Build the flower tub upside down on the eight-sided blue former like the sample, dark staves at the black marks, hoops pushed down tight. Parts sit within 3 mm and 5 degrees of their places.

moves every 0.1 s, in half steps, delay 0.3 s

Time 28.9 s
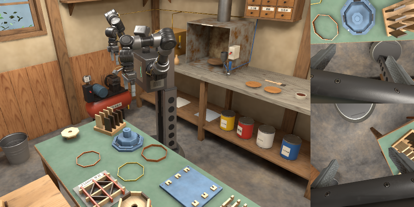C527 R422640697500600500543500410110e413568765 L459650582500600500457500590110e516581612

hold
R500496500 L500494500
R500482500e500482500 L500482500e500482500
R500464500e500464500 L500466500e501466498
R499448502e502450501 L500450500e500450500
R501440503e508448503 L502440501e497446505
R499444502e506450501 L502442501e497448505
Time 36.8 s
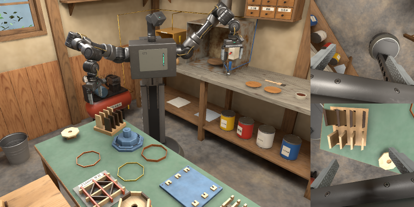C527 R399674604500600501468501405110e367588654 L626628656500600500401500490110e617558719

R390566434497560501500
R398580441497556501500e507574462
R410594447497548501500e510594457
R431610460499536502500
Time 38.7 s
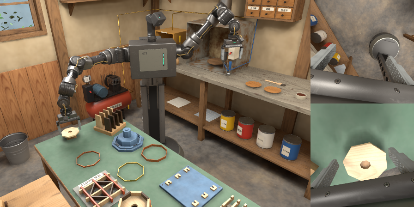C527 R359716582500600500412500452110e368625640 L626628656500600500401500490110e617558719

R501540498e506536494
R493546512
R482532529500502500500
R478516540
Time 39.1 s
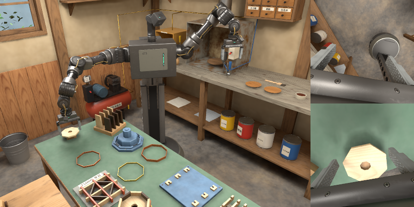C527 R359719582500600500413500452110e369628639 L626628656500600500401500490110e617558719

R478504543
R485498528
R494498513
hold
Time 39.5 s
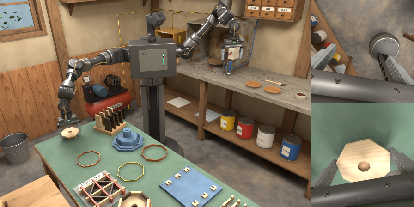C527 R356724587500600500412500452110e364630642 L625628656500600500401500490110e617558719

R501502498500500500485
hold
hold
hold
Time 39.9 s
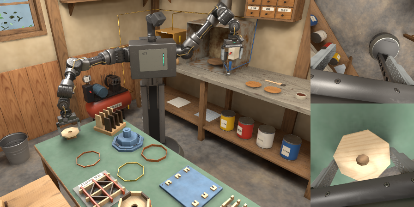C527 R355724589500600500412500452107e361630646 L626628656500600500401500490110e617558719

R500496500
R500482500
R500462500
R500430500
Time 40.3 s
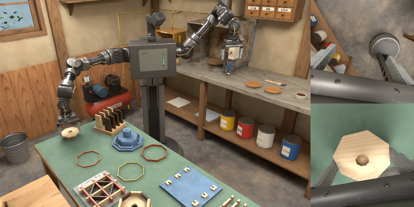C527 R355724590500600500412500452106e361630646 L626628656500600500401500490110e617558719

R499404502
R500388500
R502390501
R502410501
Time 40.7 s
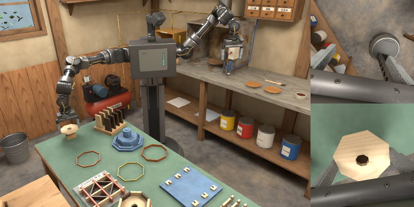C527 R355715589500600500412500452106e360626647 L625628656500600500401500490110e617558719

R500436500e509456501
R500468500e507472500
hold
hold
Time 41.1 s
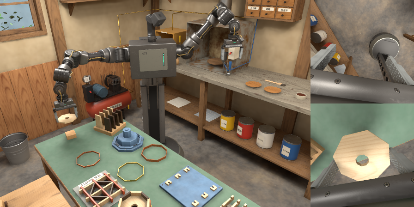C527 R355695590500600500412500452106e359615649 L626628656500600500401500490110e617558719

hold
hold
B500500501
B500500509
B500500523
